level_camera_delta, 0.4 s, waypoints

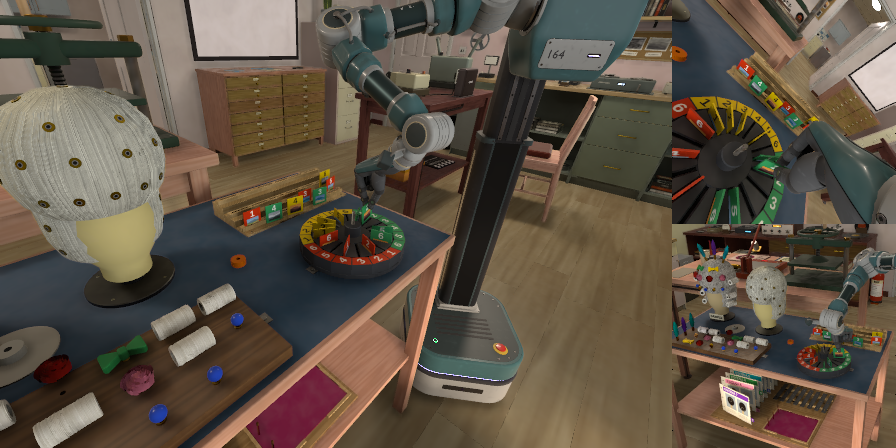R 86 325 670, 1 99 14, -74 -9 67, 0, tips 15 38 124, 17 51 125, 6 45 63, -10 43 56, -22 42 50. Base. Camera 414, 2 50 87, 100 -4 0

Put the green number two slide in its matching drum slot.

R500510500496500502500t502513496i501494497m500500501r500500500l500500500 B500500500
